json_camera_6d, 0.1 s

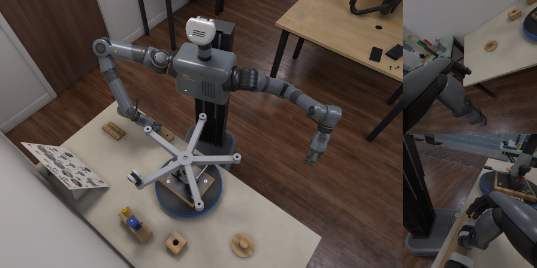R -283 -62 1706, 30 15 94, 78 53 -34, 52, tips 17 12 124, 27 81 125, 6 81 124, -16 81 121. L 528 91 1348, 2 53 85, 33 -80 49, 96, tips 17 11 122, 29 -103 124, 6 -105 125, -13 -41 67. Base. Camera 1516, -1 -54 -84
{"right": {"position": [-0.283, -0.062, 1.706], "rotation": [0.550, -0.834, -0.040, 0.779, 0.529, -0.335], "gripper": 0.052, "thumb": [0.017, 0.012, 0.124], "index": [0.027, 0.081, 0.125], "middle": [0.006, 0.081, 0.124], "ring": [-0.016, 0.081, 0.121]}, "left": {"position": [0.528, 0.091, 1.348], "rotation": [-0.943, -0.272, 0.190, 0.331, -0.804, 0.494], "gripper": 0.096, "thumb": [0.017, 0.011, 0.122], "index": [0.029, -0.103, 0.124], "middle": [0.006, -0.105, 0.125], "ring": [-0.013, -0.041, 0.067]}, "base": [0.000, 0.000, 0.000]}

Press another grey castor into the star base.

{"right": {"position": [-0.282, -0.053, 1.721], "rotation": [0.550, -0.834, -0.040, 0.779, 0.530, -0.335], "gripper": 0.052, "thumb": [0.017, 0.011, 0.123], "index": [0.027, 0.080, 0.125], "middle": [0.006, 0.081, 0.124], "ring": [-0.016, 0.082, 0.121]}, "left": {"position": [0.528, 0.091, 1.348], "rotation": [-0.943, -0.272, 0.190, 0.331, -0.804, 0.493], "gripper": 0.096, "thumb": [0.017, 0.012, 0.122], "index": [0.029, -0.105, 0.124], "middle": [0.006, -0.105, 0.125], "ring": [-0.013, -0.040, 0.067]}, "base": [0.000, 0.000, 0.000]}
